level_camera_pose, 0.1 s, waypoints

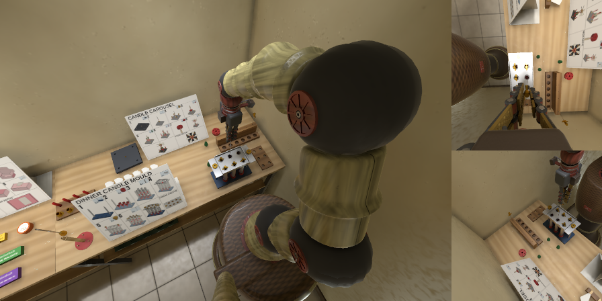R 19 660 458, 0 100 0, -42 0 91, 13. Base. Camera 1842, 0 87 50, 100 0 0
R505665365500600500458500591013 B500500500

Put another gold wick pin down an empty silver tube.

R505678365500600501459500591008
